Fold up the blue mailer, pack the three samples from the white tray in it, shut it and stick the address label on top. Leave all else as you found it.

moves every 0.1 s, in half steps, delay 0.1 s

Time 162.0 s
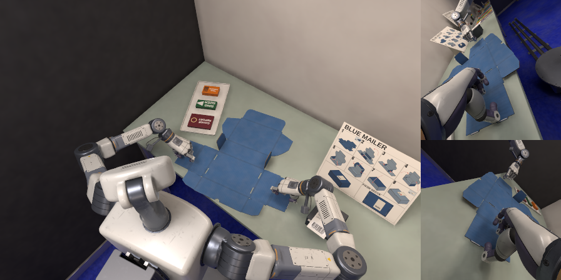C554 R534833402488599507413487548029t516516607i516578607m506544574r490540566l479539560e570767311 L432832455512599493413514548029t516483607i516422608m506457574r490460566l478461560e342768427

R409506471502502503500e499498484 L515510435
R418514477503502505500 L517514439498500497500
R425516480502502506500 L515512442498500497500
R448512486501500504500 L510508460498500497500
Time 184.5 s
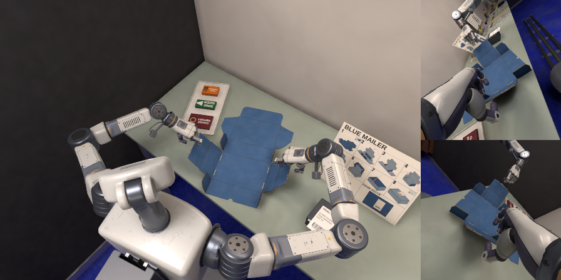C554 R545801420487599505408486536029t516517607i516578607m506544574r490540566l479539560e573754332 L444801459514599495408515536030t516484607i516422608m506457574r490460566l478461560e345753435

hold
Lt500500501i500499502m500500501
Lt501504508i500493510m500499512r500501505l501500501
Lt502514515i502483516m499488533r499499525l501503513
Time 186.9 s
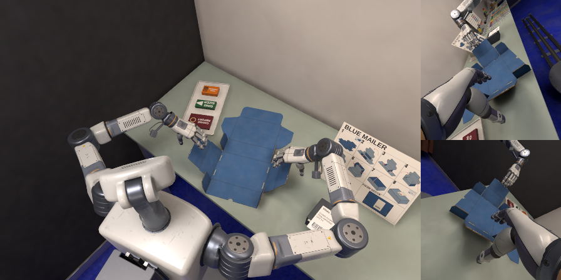C554 R542801422489599504409488539087t515496624i521597626m504598625r488598622l472599605e572754333 L444801455512599497407512536083t515501624i521405626m504402625r488402622l472401605e342751433

R393494548495530489500m500499500r500498500l500498501e492486543 L491494372526498507500t500487500i500509499m500512500r500512500l501510503
R397498548495532489500t500511501i500496501m500497501 L509512385523500506500t500485500i500511500m500512500r500512500l500512502
R400508548495534492500t500503500i500499500m500499500 L536536401521500503500t500486500i500512500m500512500r500512500l499512501
R408526546496536493500t500499500i500499500m500499500 L561558422518500498500t500491500i500512500m500512500r500512500
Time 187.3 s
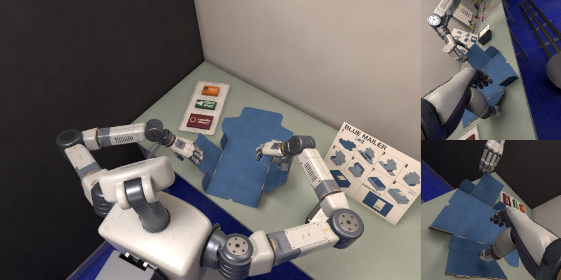C554 R522801431497600502419497558075t515504625i521593626m504594625r488594622l472595607e570753343 L444802432507599515407501536052t515484624i521417625m504417625r488417621l473416610e339749431

R418542539497538495500 L576568441516500495500t500498500i500505500m500507500r500506500l500508499
R429560530498538497500 L559554466511500495500t500499500i500505500m500505500r500505500l500503499
R439572523502538499500 L529526486t500497500m500501500r500503500l500503500
R449586517502536499500 Lt500501500i500502500m500501500r500501500l500501500
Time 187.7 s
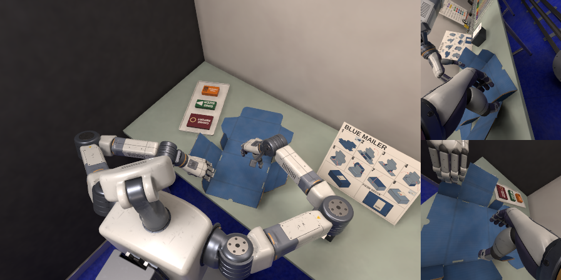C554 R508808438500600499433501575078t515501625i521593626m504594625r488594622l472595607e566755351 L455813422509597523407500536039t515479624i521425625m504426625r488425621l472425609e349759436

R455596515502532499500 Lt501491498i500506499m500503499r500501500
R472598511500520500500 Lt500499500i500501500m500501500
R484594505e477544508 Lt500501500m500501500
R498574501
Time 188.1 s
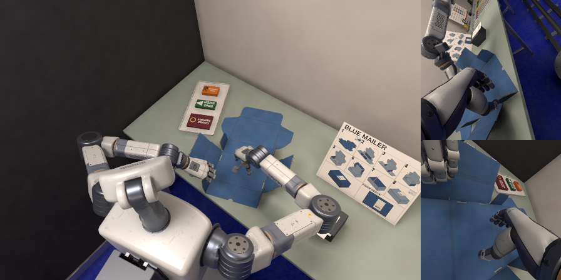C554 R499828441500600500451500587078t515500625i521593626m504594625r488594622l472595607e559767356 L456813422509597524407500536031t515475624i521430625m504428625r488428621l472426609e350759436

R500552500
R500536500
R502538496
R502542496
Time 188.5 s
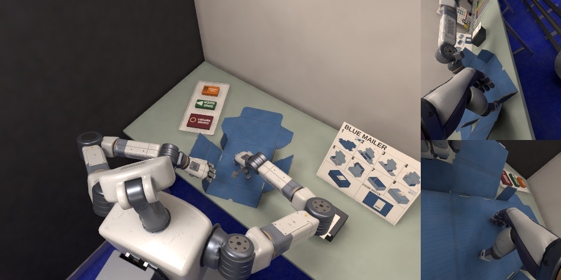C554 R498835442500600501451499587078t515499624i521593626m504592625r488594622l472595607e558769356 L456813422509597524407500536034t515478624i521429625m504428625r488428621l472426609e349759436

Ri501501499
Rt501503500i501502499m500503501
Rm500504501
R506542491497502499500t501505501i501503500
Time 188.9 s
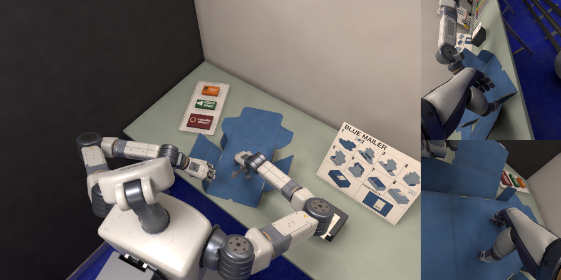C554 R498835442500600501451499587079t515497624i521591625m504591624r488594622l472595607e557769356 L456813422509597524407500536034t515478624i521429625m504428625r488428621l472426609e349759436

Ri501503500m500505502
Rt501506501i501503500m500505502 L503502505
Rm500506502
Rt502507501i500501500 L503510505t500496500i500505500m500504500r500505500l500505500
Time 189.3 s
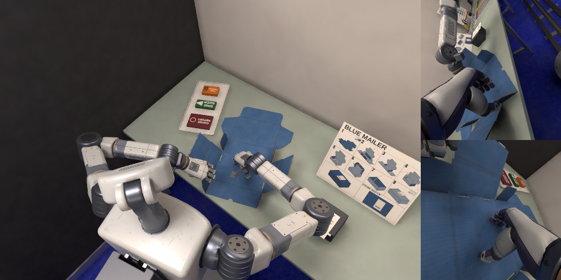C554 R498835442500600501452499587081t514498624i522595625m504591624r488594622l472595607e557769356 L456813422509597524407500536034t515478624i521429625m504428625r488428621l472426609e350759436

Ri499499500m499507502 L503532508
Rt502508501 L502552511498500501500t500496500i500505500m500504500r500505500l500505500
Rm499507502 L500562512t500497500i500505500m500504500r500505500l500505500
R506542494i500499500m499508502 L502558511t500497500i500505500m500504500r500505500l500505500
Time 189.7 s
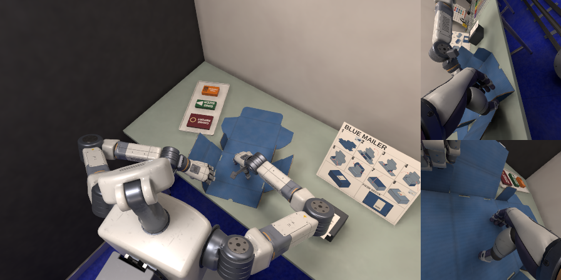C554 R498835442500600502451499587080t514498624i521594625m504592625r488594622l472595607e558769356 L456821422509597524407500536024t515473624i521435626m504434625r488434622l472432609e350763435

Rt502509501 L503536508t500497500i500505500m500504500r500505500l500505500
Rt502509501 L504514507t500496500i500506500m500504500r500505500l500505500
Rt503509502m499508502 Lt500496500i500506500m500504500r500505500l500505500
Rt503509502m499509502 L505502504t500496500i500506500m500504500r500505500l500505500
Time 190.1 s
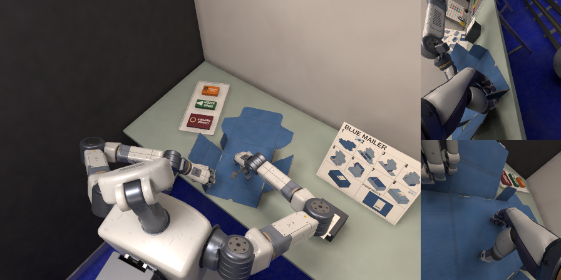C554 R498835442500600502451499587079t514499624i521593625m504592625r488594622l472595607e558769356 L456825423509597524407500536014t515469624i521442626m504439625r488441622l472439609e350765434

Rt503510502 Lt500496500i500506500m500505500r500505500l500505500
Rm499509502 L506502506t500496500i500506499m500505500r500505500l500505500
Lt500496500i500504499m500505500r500505500l501505500
Rt503510501 L504504507t500496500i500502500m500505500
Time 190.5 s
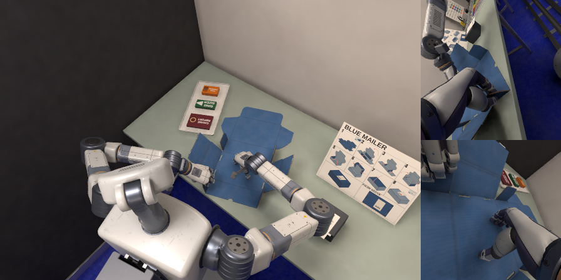C554 R498835442501600502451499587079t514499625i521593625m504592625r488594622l472595607e558769356 L456825422509597524407500536004t515465624i521448625m504444625r488446622l472444609e350765434

Rm499510502 L504504507t500501500i499500500m500505500
R504542495496500501500 L507502510497500502500t501490497i499506498m500501499r500504500l500503500
Rm499510501 L511492528487500506500t503475489i499514493m500504497
Rt504510500 L519484547479500509500t505462480i499521489m500507495
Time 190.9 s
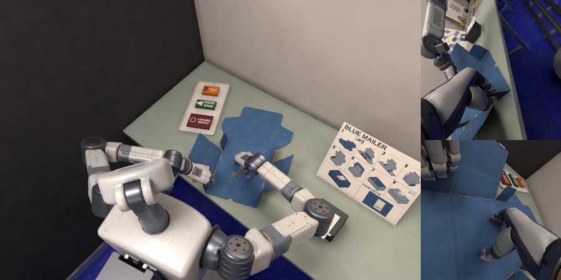C554 R498835442500600502451499587078t514500625i521593625m504593626r488594622l472595607e558769356 L457825423508597521407500536000t516462624i521449625m504448624r488450622l473449609e352764435

L524486563473500510500t504463479i498521488r501507496l500501500
R503544498 L527494568473500510500i497522488m501508495r502509495l500502500e539478527
L528500572472498509500t504464480r502510495l501503499
Rt503505501 L528508572473498510500i498521489
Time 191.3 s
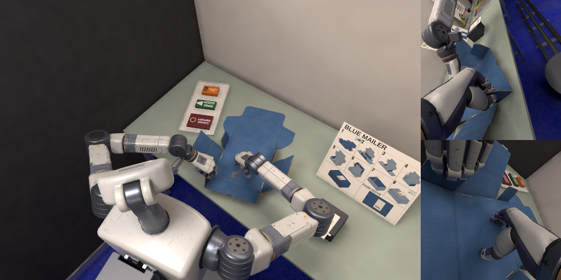C554 R499835442501600502452499588076t515505624i521593625m501597626r488594622l472595607e558769356 L461821432501600503407500537000t517461623i521450625m504448624r488448623l472451609e359760440

Rt503504501m502504501 L529520574472498511500t504463479r501508496l501502499
Rt504502501m503502501 L528534572472498511500
Rt505501501m503500501 L525544565472498511500
Rm504500501 L519550552475498509500
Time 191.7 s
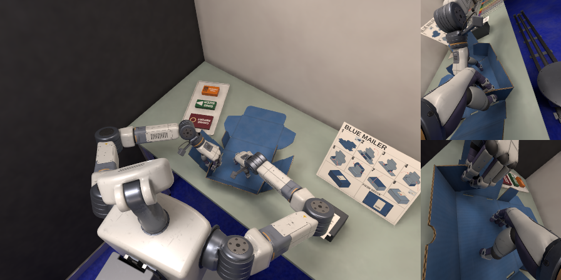C554 R498835442501600502452499588077t514504624i521593625m502598626r488594622l472595607e557769356 L465823442494599486407500536000t515461623i521451625m505448624r487446624l473452608e367761443

Rt505501501m504499501 L511542528484498505500
Rt504501501m503498501
Rt504501501m503498501
Rt504500501m503498501
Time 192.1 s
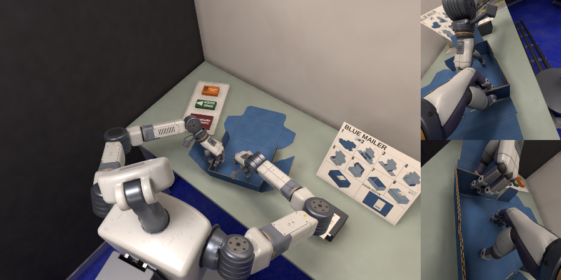C554 R498835443501600501452499588078t515502625i521593625m504597625r488594622l472595607e557769357 L467826446492597476407501536000t514461623i521451625m505448624r487446624l473452608e375765443

Rm503497501 Lt505467483i498519491m500508496r501509496
Rt503500500m502499500 L500520500t502484494i499509496m500504498r501504498
Rt501505500i500496501m500499500 Lt500501500i500499500m500499500r500499500
Rt501513500i500492501m500497500 L500518500t500502500i500497500m500497500r500497500l500497500
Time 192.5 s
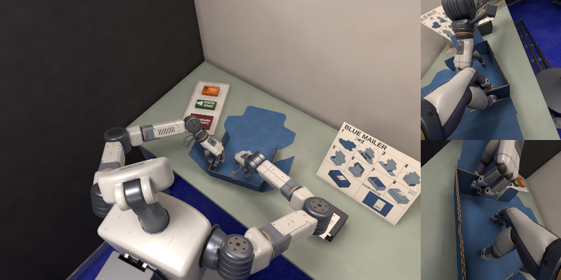C554 R498835443501600501452500588078t514502625i521593625m504596625r488594622l472595607e557769357 L467826446492597476407501536000t514462623i521450625m505448624r487446624l473452608e374765443

Rt501519500i500490501m500494501 L500514500t500504500i500495500m500495500r500495500l499495500
Rt501514501i500493501m500495501 L504492514504500499500t500512500i500484500m500486501r501486499l499482501
Rt501510501i500495501m501496501 L507474526511500498500t501516500i500481500m500485501r501483498l499478501
Rt502506500i500498500 L513458539517500494500t501511501m500488501r500487499e495468510
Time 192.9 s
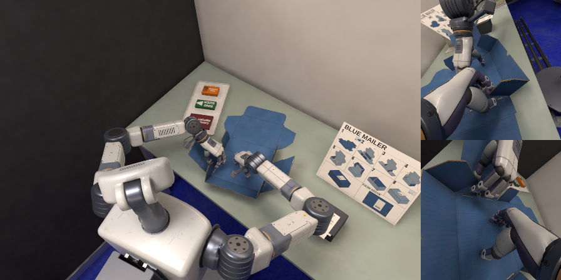C554 R498835442501600501452499587076t513503625i520591626m503597625r488594622l472595607e557769357 L467825448492598480407500536024t515474624i521435625m505435625r488433623l472436609e374764444

Rt502505500m501497500 L515452545521500491500r500495499l501491500
L520452561527500490500l500496500
Rt502504501i500499500 L527460575528500489500t500499500l500498500
Rt502503501i501500500 L533474591531500489500
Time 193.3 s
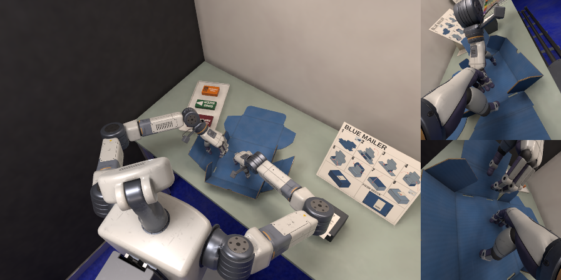C554 R498835443500600501451499587077t513502624i520591625m503596625r488594622l472595607e557769357 L470815459499600497407500536035t515478624i521428625m505429625r488428622l472427609e374758446

Rt502502501 L534486597531500489500
Rt502501501 L537494600531500489500e530494506
Ri500501500 L534504600528500489500e535498506
Rt501500500 L526510574521500491500
